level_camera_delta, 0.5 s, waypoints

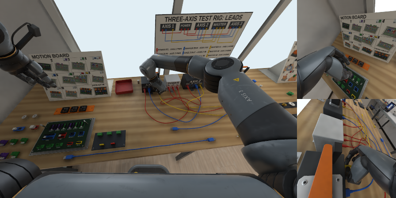R 70 524 491, -13 97 21, 91 20 -36, 0, tips 14 36 107, 25 54 109, 6 45 63, -14 43 56. L -399 274 299, 25 97 -2, 88 -23 -42, 20, tips 16 -28 124, 25 -65 124, 6 -65 124, -13 -41 66. Base. Camera 558, 0 78 62, 100 0 0

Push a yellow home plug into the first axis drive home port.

R495500518500500500500t507518490i499482487m500500500r500500500 L499500500500500500500t500500500i500499500m500499500r500500500 B500500500
